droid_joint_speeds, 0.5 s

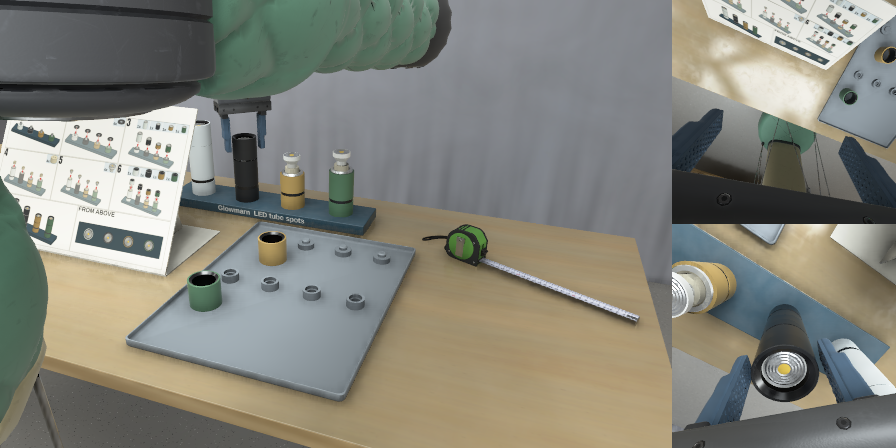R joints 83 17 -94 65 86 -81 -166, 965 -22 149, 0 0 -100, -56 83 0, 62. L joints 108 50 -88 122 -73 97 -107, 618 175 482, 0 0 -100, 0 -100 0, 110. Torso joints 814. Camera -150 -400 511, 89 14 -43, 16 -99 1

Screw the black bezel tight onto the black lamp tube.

[0.00, 0.00, 0.01, 0.00, 0.00, 0.00, 0.00, 0.59, 0.00, 0.00, 0.00, 0.00, 0.00, 0.00, 0.00, 0.00, 0.000]
